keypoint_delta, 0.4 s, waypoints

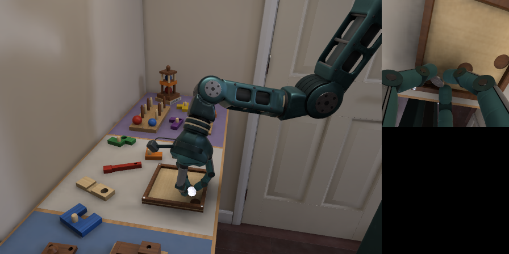R 10 435 525, -4 100 6, 42 -3 91, 16, tips 0 -21 153, 5 3 151, -19 11 152. Base. Camera 477, 2 45 89, 100 -4 0

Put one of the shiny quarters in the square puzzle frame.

R501515500502500503498500495t500501500i500501500m502499499 B500500500
